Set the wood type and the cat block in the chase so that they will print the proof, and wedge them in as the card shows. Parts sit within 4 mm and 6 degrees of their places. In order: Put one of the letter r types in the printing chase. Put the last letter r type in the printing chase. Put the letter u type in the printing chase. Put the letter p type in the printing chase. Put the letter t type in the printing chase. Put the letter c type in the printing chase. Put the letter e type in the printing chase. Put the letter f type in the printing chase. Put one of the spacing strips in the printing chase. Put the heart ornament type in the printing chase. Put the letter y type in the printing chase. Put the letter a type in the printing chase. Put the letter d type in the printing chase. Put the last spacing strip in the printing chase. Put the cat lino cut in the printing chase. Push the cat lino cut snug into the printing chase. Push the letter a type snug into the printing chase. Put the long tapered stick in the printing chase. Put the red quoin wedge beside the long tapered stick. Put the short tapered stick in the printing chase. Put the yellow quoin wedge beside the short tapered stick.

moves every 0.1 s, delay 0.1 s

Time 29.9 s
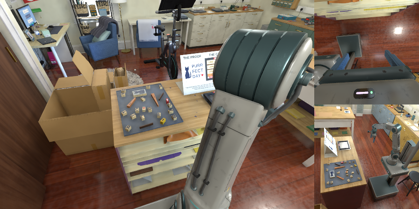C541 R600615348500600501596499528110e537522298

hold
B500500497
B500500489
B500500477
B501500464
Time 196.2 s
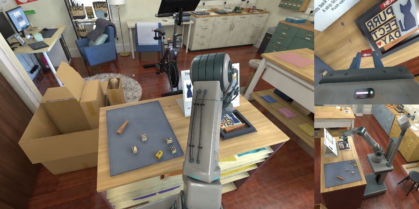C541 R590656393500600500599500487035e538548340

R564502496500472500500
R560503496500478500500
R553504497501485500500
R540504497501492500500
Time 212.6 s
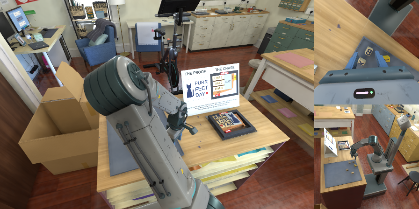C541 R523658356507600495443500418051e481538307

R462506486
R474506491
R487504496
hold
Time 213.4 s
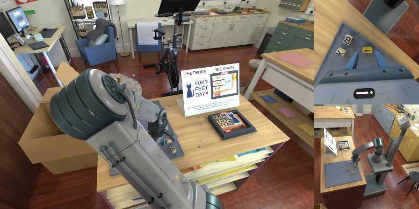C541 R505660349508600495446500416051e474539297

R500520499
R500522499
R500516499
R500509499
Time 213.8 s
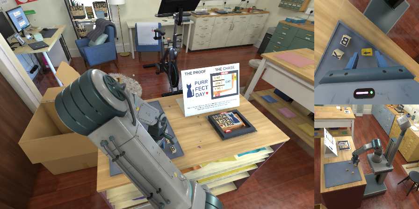C541 R505667349508600495446500416051e473542301

R500504500500500500460
R500501501500500500460
R500500500500500500461
hold
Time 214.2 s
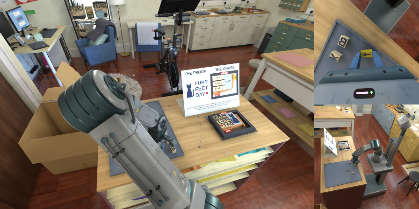C541 R505669349508600495446500416035e472543304

R500499500
R500495500
R501490500
R501482500
R501477500
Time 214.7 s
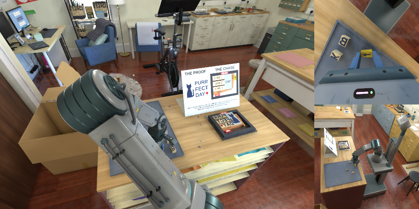C541 R505667349508600495446500416035e473542302

R508478503500498500500
R518482508500496500500
R534487515500494500500
R546490519500491500500
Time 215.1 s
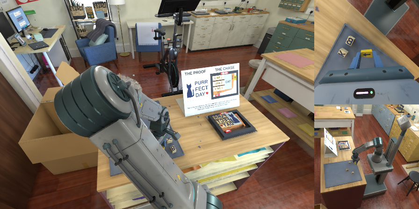C541 R509659350508600495449500414035e477537298

R556495522500489500500
R561498525500488500500
R563500526500488500500e530505541
R563500526500487500500e531507539
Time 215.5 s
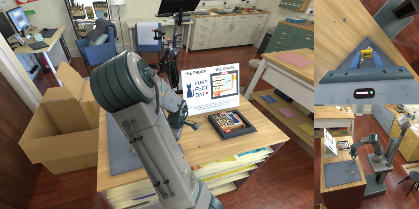C541 R527656358508600496460500409035e488536311

R563500525500487500500
R563500525501488500500
R563501525501488500500
R563501525500488500500
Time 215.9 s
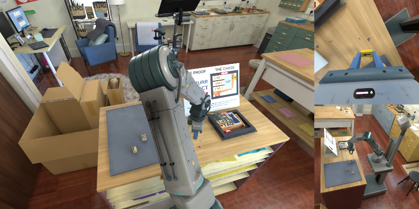C541 R553656368508600497477499403035e502539326

R563500526500487500500
R563500526501487500500
R563500525501487500500
R562500525501488500500e542523523
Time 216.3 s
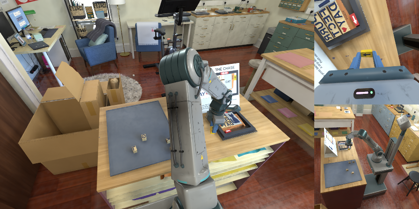C541 R582656380508600499497499400035e520546338

R562500526501488500500
R562501526501488500500
R563501525500488500500
R562502525500489500500
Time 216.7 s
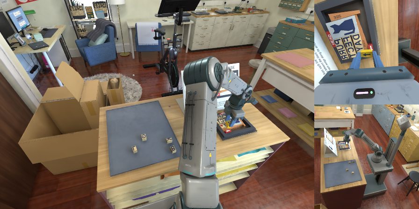C541 R605656389508600501512500401035e539556347

R558503524501492499500
R552504521501495499500
R539504516
R526504511501499500500
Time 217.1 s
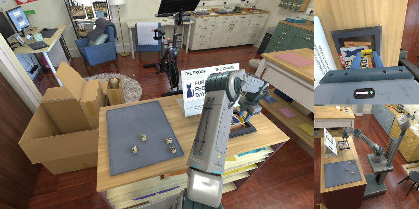C541 R632657399509600502526499404035e559570351

R512503506
hold
R499500501
hold
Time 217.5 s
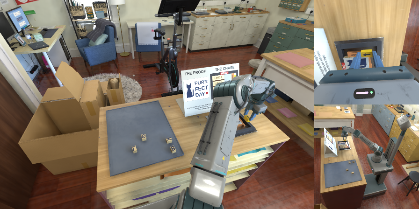C541 R639658402509600503527500404035e565576351

hold
hold
R501507501
R501514501
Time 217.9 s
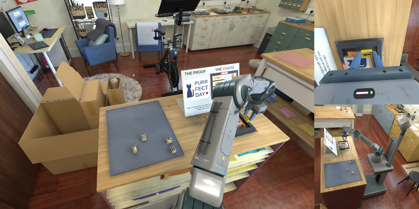C541 R639658402509600503527500404035e565576351

R501518501
R500516501
R500514500
R500511501
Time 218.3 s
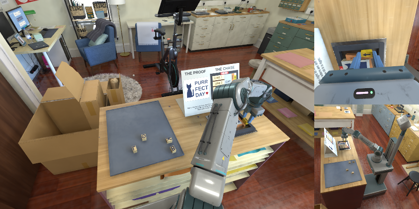C541 R640665403509600502527500404035e566580352

R500508504
R500506507
R498504511
R496503516
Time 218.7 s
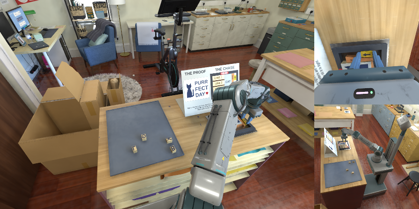C541 R640668405509600502527500404035e567583354

R495504521
R494504522
R494503522
R495503521
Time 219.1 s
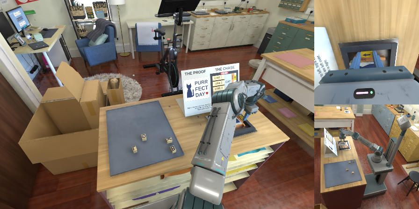C541 R638668411509600502527500404035e568588355

R495503519
R496503516
R497503513
R497503510
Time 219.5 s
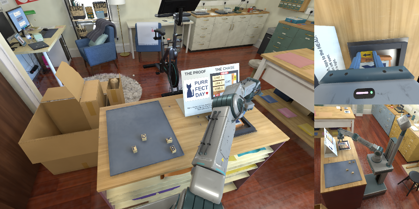C541 R636668419509600502527500404035e570595356

R498503508
R499503506
R499503504
hold
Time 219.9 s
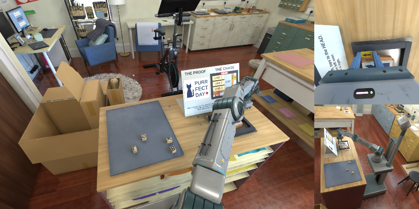C541 R635668422509600502527500404035e572598356

hold
R500502501500500500512
R500502500
hold
R500498499
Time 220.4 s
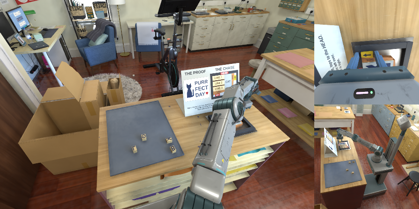C541 R635668422509600502527500404047e572599356

R500492499
R500486499500500500521
R495483494500500501500
R489483487500500502521
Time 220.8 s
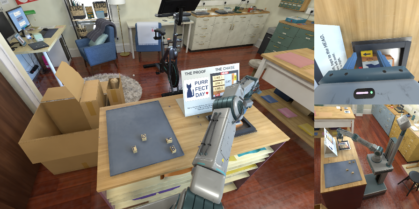C541 R635666422509600502527500404068e571597355

R479477478499500503500e469454500
R471468469499500503521e462444497
R467463464499500504500
R468465463498500504500
